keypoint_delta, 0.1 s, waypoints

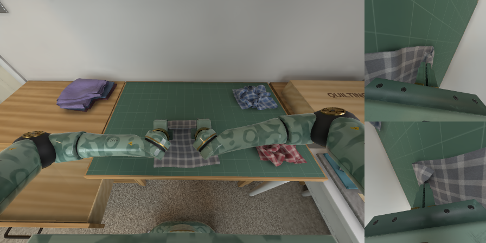R 78 491 354, 0 65 76, -1 76 -65, 2. L -78 492 351, 1 65 76, 1 -76 65, 2. Base. Head 0 52. Camera 1323, 0 78 62, 100 0 0

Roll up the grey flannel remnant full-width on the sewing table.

R500510492500489508500497504 L500510493500489508500497503 B500500500 E500500
